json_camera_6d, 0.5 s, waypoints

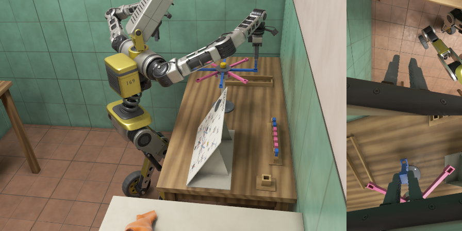R 427 -309 1832, 8 81 58, -19 58 -79, 15. L -96 -464 2144, 8 82 57, -23 57 -79, 20. Base. Camera 1165, -8 -81 -58
{"right": {"position": [0.427, -0.309, 1.832], "rotation": [0.979, 0.044, -0.197, -0.186, 0.579, -0.794], "gripper": 0.015}, "left": {"position": [-0.096, -0.464, 2.144], "rotation": [0.971, 0.070, -0.228, -0.226, 0.574, -0.787], "gripper": 0.020}, "base": [0.000, 0.000, 0.000]}

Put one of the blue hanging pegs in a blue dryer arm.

{"right": {"position": [0.430, -0.289, 1.846], "rotation": [0.982, 0.036, -0.187, -0.173, 0.580, -0.796], "gripper": 0.000}, "left": {"position": [-0.096, -0.464, 2.143], "rotation": [0.971, 0.070, -0.227, -0.226, 0.574, -0.787], "gripper": 0.020}, "base": [0.000, 0.000, 0.000]}
